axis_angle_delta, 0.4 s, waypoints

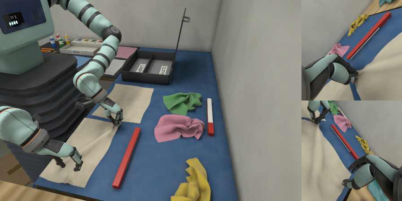R 343 -279 59, -1 0 -100, 98 19 -1, 30, tips 12 18 105, 18 60 105, 3 61 105. L 386 -42 28, 3 0 -100, -100 -3 -3, 0, tips 12 -33 104, 18 -39 105, 6 -38 105. Base. Camera 662 -528 527, -21 79 -58, 97 25 0

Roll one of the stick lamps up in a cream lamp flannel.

right position: 3.9 0.6 -2.0; rotation: 0.04 -0.22 -0.98 8.3; gripper: 3.0; thumb: 0.0 0.0 0.0; index: 0.0 0.0 0.0; middle: 0.0 0.0 0.0
left position: 0.0 0.0 0.0; thumb: 0.4 -2.0 -0.9; index: -0.2 1.4 -0.7; middle: -0.1 0.6 -0.3
